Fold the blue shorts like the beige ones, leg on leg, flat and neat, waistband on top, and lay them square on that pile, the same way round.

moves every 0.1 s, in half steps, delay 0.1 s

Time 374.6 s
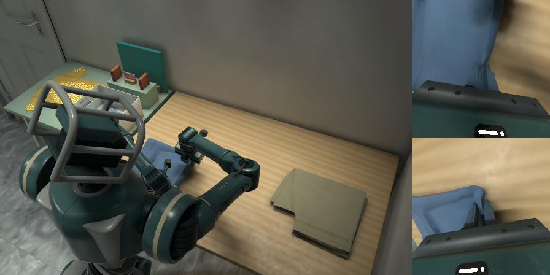C544 R466786513496596528588517455014e514722440 L446785474505590544589516457014e392722504

R499506502499500502493 L495512502499500502490
R499506502499500502493
R499506502500500500500 L495514502497498501495
L496514503497498501495
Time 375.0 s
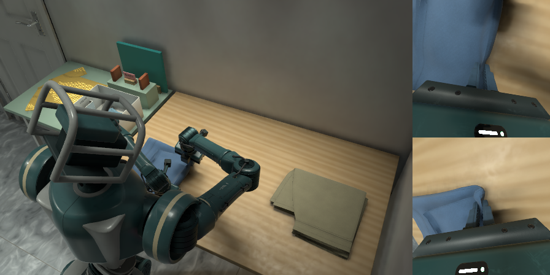C544 R466786513495596528588517455009e515722440 L446785474505589544589517457010e392722504

L495514502497500501495
Le497498501
hold
hold
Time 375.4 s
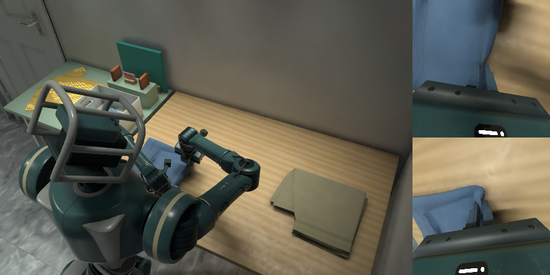C544 R466786513495596528588517455009e515722440 L446785474505590544589517457010e392721504

hold
hold
R498492504 L494498504
R498476504 L493482506
R497466505 L493472506
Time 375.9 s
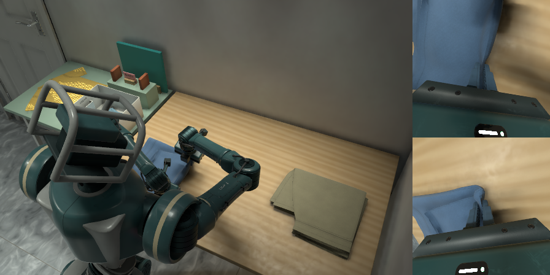C544 R466784513495596528588517455008e515721440 L445784474504590544589517457008e392720504

R498462504499500497500 L496466503
R498460504 L497462501498500499500
R498458504 L499458502e498462508
R501458503 L499458502e505444509
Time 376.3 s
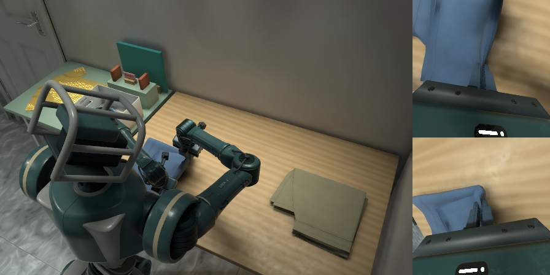C544 R465777513496596527588516455007e515718441 L444777475504590543589516457007e390717506

R501456503499500497500 L499456502501500498500e501452507
R501454503 L499454502e498464504
R500452504 L501452503498500499500e496456505
R501452503e502486501 L501450503e496444503
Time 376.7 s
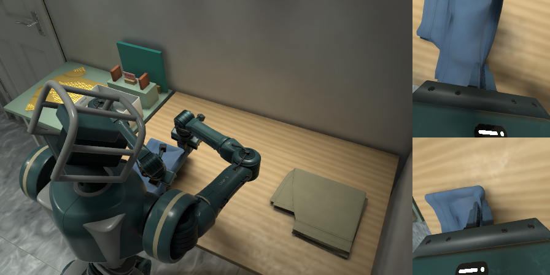C544 R465766514497596527588515455007e515713442 L444766475505590543589515457007e391707507

R503450504499500497500e497468505 L501450503498500499500e493452501
R503448504 L501448503499500497500e491458500
R505444504499502497500 L503446504499502497500e493448497
R509444500499504497500 L506442501498504499500e491440496
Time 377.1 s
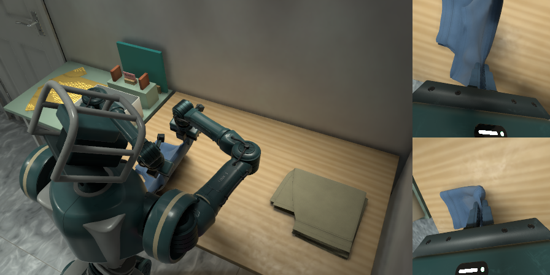C544 R466755515498596526588514455007e515706443 L444755476507591542589513456007e389696508

R513444500499504497500 L508444502498504499500e491454496
R511466501 L506464501e491474500
R504488502
R502500501 L500500500
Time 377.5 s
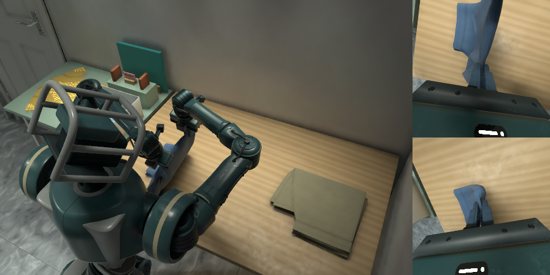C544 R467746514500597526587512453007e515700443 L446746476508591541588512454007e388687507

hold
hold
hold
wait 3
R512472499499506497500 L506472501499506497500
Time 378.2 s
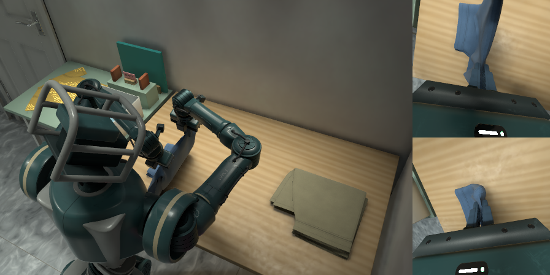C544 R468746514500597526587512453007e515700443 L446746476508591541588513454007e388687507

R526446497499510497500 L514444502499510497500
R534432494499512497500 L519434502499512497500
R539438492497512496500 L520438500497514496500
R542442491497514496500 L522442501497516496500
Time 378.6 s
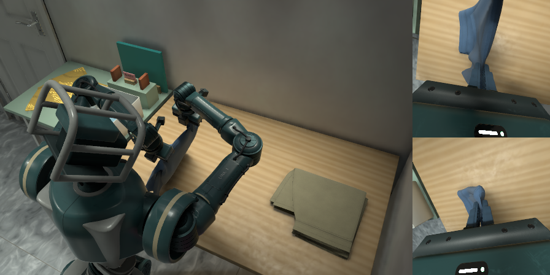C544 R472737514503597525584511448007e516696442 L448737477512591540585511449007e386682506

R543446489499516497500 L523446502499516497500
R544454487499516497500 L524454500500516500500
R543462485500516500500 L523462498500516500500
R546466482500516500500 L526466497500516500500
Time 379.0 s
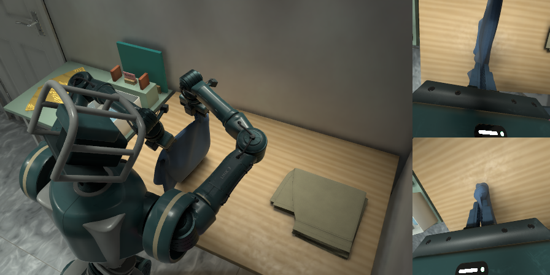C544 R481725511507597523578509438007e518689439 L453725477518591537579509439007e385678505

R552468478500518500500 L529468494500518500500
R557472474500520500500 L534472494500520500500
R560474471502522501500 L536474495502522501500
R565474466502524501500 L538474494502524501500
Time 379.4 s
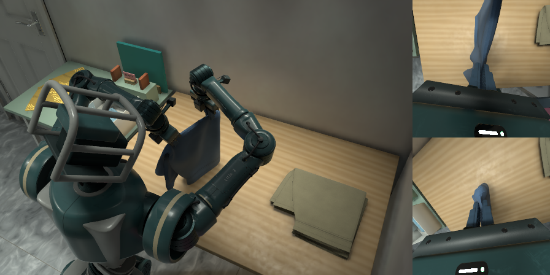C544 R490719507509597522571509430007e524687433 L458719476522591535572509431007e387676504

R568476464502526501500 L542476491502524501500
R567478461502526501500 L544478492502526501500
R567482461503526499500 L545482493502526501500
R566486458503526499500 L545486493504526502500
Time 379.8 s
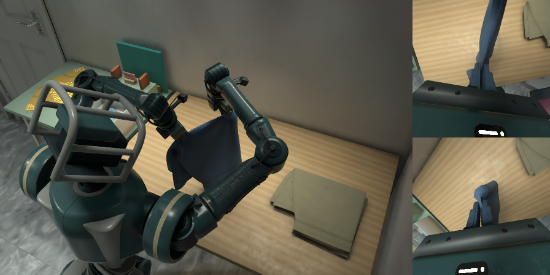C544 R505713498512597522555511417007e531685424 L468714475527591531556511418007e392675502

R564490457502524501500 L544488492504524502500
R562492458502524501500 L544492490502524501500
R556496460502524501500 L543496489503524499500
R554498461503522499500 L539498492503522499500
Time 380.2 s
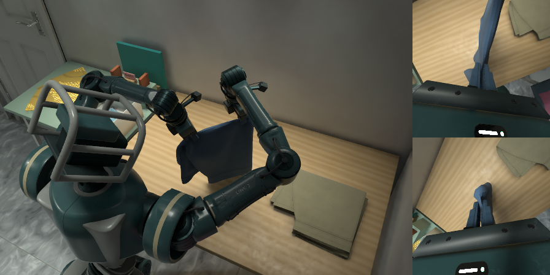C544 R519711489516597521539513409007e537686414 L478711473532591527540513409007e398675499

R552498460503520499500 L539498492502520501500
R549498461502520501500 L539500492502520501500
R549500461502520501500 L540500490503520499500
R545500461503520499500 L537500491503520499500
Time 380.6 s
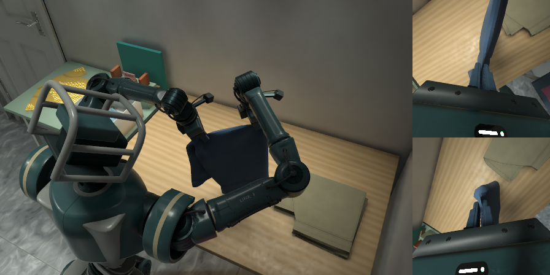C544 R530711481518596520524515404007e541687404 L487711471535591524526515405007e403676497

R544498463503520499500 L537500491502518501500
R541498464503518499500 L537500491502518501500
R539500463503518499500 L535502492504518500500
R539500465502518501500e506500463 L535500492504516500500
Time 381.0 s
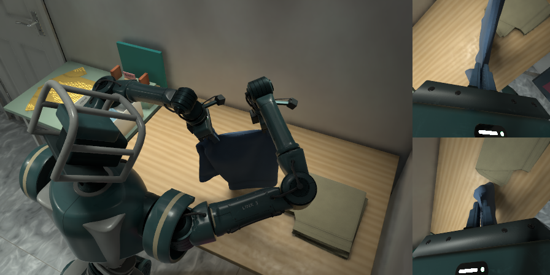C544 R539711472521596519510517402007e544689396 L495711469538590520512516402006e409677494

R536498466500516500500 L533500491503516499500
R533498467501516498500 L532500493503516499500
R532500471503514499500 L530500492503514499500
R529498472503514499500 L528500491502512501500
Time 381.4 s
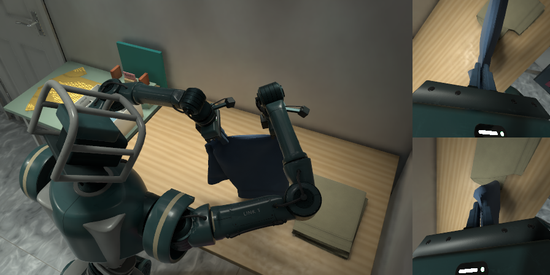C544 R546711465523596518498519402007e545689388 L502711467541590517500519402006e413678491

R526498473501514498500 L528500493502512501500
R525498474501512498500 L525500494503512499500
R522500477503510499500 L522500495501510498500
R513500486 L512500497
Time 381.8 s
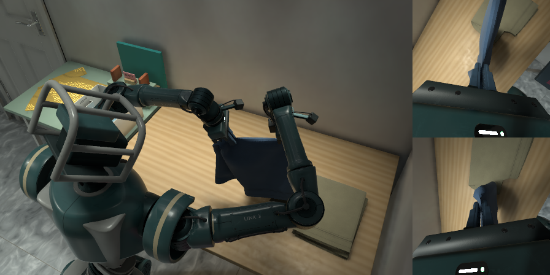C544 R552711459525595517489520403007e545691383 L508711465542590514491520402006e417678488

R504500495500502500500 L503500499500502500500
L497500501
hold
hold
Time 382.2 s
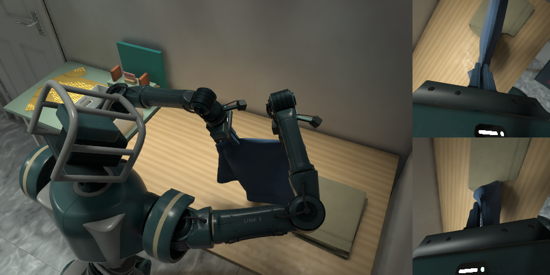C544 R554711457525595517486521403007e546691381 L510711465543589513488520403006e419679487

hold
R500498500
hold
hold
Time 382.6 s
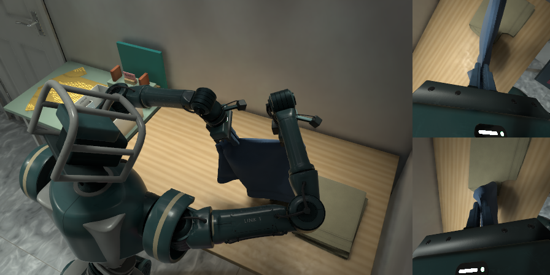C544 R554711457525595517486521403007e546691381 L510711465543589513489520403006e418679487

hold
hold
hold
hold
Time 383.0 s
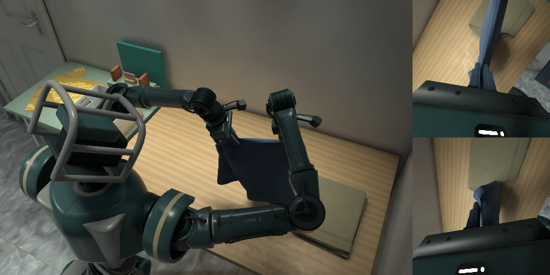C544 R554711457525595517486521403007e546691381 L510711465543589513489520403006e418679487

hold
hold
hold
hold
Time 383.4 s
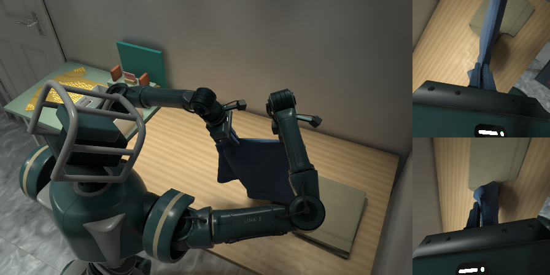C544 R554711457525595517486521403007e546691381 L510711465543589513489520403006e418679487

hold
hold
hold
hold
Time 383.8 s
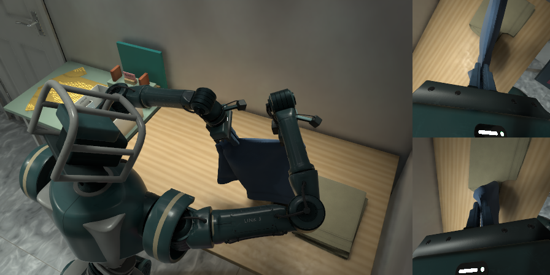C544 R554711457525595517486521403007e546691381 L510711465543589513489520403006e418679487

hold
hold
hold
hold
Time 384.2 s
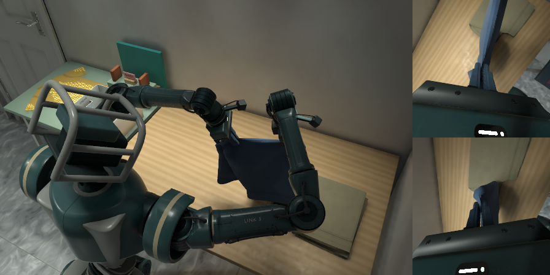C544 R554711457525595517486521403007e546691381 L510711465543589513489520403006e418679487

hold
hold
hold
hold
